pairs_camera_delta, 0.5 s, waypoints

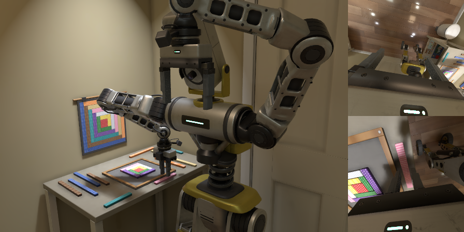R -42 273 1457, 3 97 22, 74 13 -66, 28. L 27 -34 669, 3 97 22, -72 -14 68, 110. Base. Camera 628, -3 -97 -22

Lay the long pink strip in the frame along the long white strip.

R: position x=+0 y=+16 z=+4 rotation rx=-0.1 ry=+0.0 rz=-0.1 | base forward=+0 left=+0 turn_left=+0.0
